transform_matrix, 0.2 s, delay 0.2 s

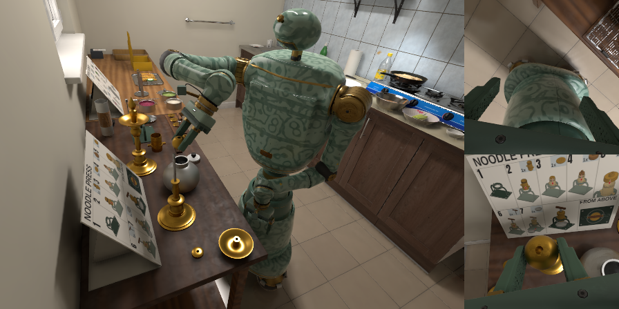R 543 -106 1112, 58 -23 -79, -36 -93 1, 42. L 274 80 653, 0 0 -100, 0 -100 0, 110. Base. Camera 959 369 1501, -69 -46 -56, -61 79 9
right matrix: 0.733 -0.363 0.575 0.543 -0.281 -0.932 -0.229 -0.106 0.619 0.006 -0.785 1.112; gripper: 0.042
left matrix: 1.000 0.000 -0.001 0.274 0.000 -1.000 0.001 0.080 -0.001 -0.001 -1.000 0.653; gripper: 0.110
base: 0.000 0.000 0.000

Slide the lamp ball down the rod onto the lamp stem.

right matrix: 0.707 -0.427 0.564 0.563 -0.330 -0.904 -0.272 -0.111 0.626 0.006 -0.780 1.114; gripper: 0.031
left matrix: 1.000 0.000 0.000 0.274 0.000 -1.000 0.000 0.080 0.000 0.000 -1.000 0.653
